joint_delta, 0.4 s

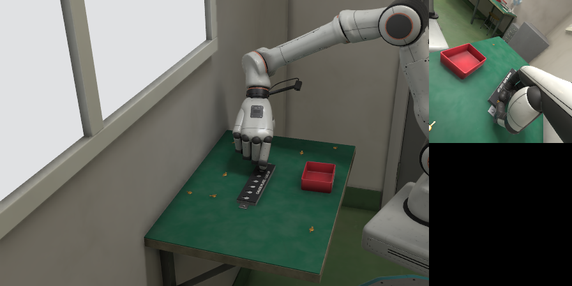R joints -12 18 100 7 94 -151, 487 209 9, 0 0 -100, -53 85 0, 0, tips 24 54 155, 26 80 156, 10 63 93, -14 60 84, -31 58 76. Torso joints 317. Camera -288 1255 767, 60 -65 -46, -75 -66 -4

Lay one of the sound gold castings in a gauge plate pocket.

R500500500501499500503t500496499i498506501m500500501r500501500l500500500
